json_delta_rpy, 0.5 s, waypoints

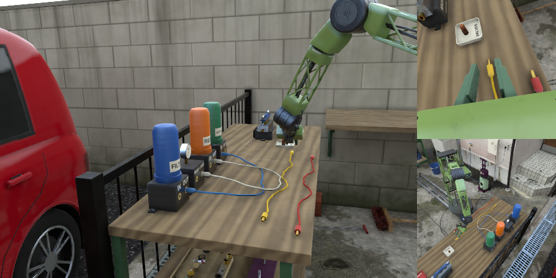R 952 -444 59, 16 -76 -63, -98 -21 0, 32. Base. Camera 448 1116 492, 51 -82 -24, -85 -52 -3

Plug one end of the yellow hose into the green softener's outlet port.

{"arm": {"position": {"x": 0.0, "y": -9.5, "z": -40.0}, "rotation": {"roll": 0.0, "pitch": 0.0, "yaw": -1.5}}, "base": {"forward": -0.2, "left": -0.1, "turn_left": 0.0}}
